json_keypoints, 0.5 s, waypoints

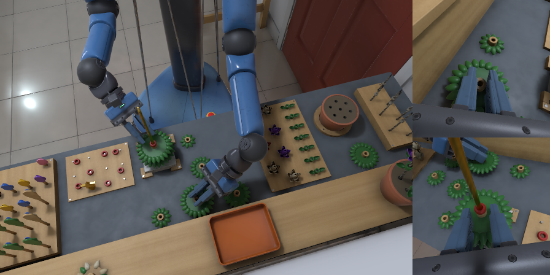R 513 7 115, 48 63 -60, 80 -60 0, 28. L 660 173 47, 51 -61 -60, -77 -64 0, 18. Base. Camera 867 241 883, -43 -7 -90, -12 99 -2
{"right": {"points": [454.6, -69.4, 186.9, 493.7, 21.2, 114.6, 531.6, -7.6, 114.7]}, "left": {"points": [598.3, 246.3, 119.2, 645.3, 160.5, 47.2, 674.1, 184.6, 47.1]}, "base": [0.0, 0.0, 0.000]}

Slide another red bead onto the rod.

{"right": {"points": [490.3, -211.7, 152.8, 516.9, -116.9, 80.3, 558.4, -140.2, 80.5]}, "left": {"points": [555.3, 205.9, 290.5, 610.0, 126.6, 218.1, 625.1, 139.7, 218.1]}}
